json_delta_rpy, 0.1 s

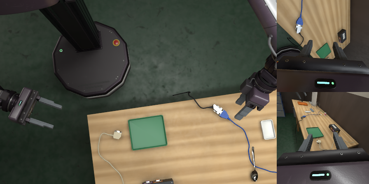R 398 -6 237, 46 86 -21, 87 -39 30, 58. L 462 604 225, 50 -31 -81, 69 -42 59, 58. Camera 445 273 1025, -11 1 -99, 14 99 -1

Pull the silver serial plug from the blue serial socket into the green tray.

{"right": {"position": {"x": 2.2, "y": 11.0, "z": 2.5}, "rotation": {"roll": -1.6, "pitch": -0.6, "yaw": -0.2}}, "left": {"position": {"x": 4.2, "y": 4.2, "z": -0.4}, "rotation": {"roll": 1.9, "pitch": 1.4, "yaw": -1.0}}}
